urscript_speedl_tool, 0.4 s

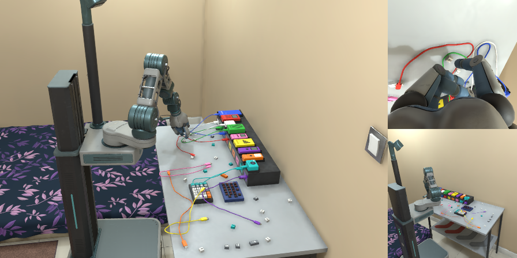R -38 1066 1977, 27 94 21, 74 -34 58, 0, tips 0 21 128, 20 0 157, 0 -19 95, -20 0 158. Base. Camera 1115, 1 46 89, 100 -2 0

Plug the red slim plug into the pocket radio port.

speedl(in_tool([-0.001, -0.016, 0.040, -0.02, 0.03, -0.06]), a=5)
rq_move(255)
set_thumb([0.000, 0.000, 0.000])
set_index([0.000, 0.000, 0.000])
set_middle([0.000, 0.000, 0.000])
set_ring([0.000, 0.000, 0.000])
set_base([0.000, 0.000, 0.000])
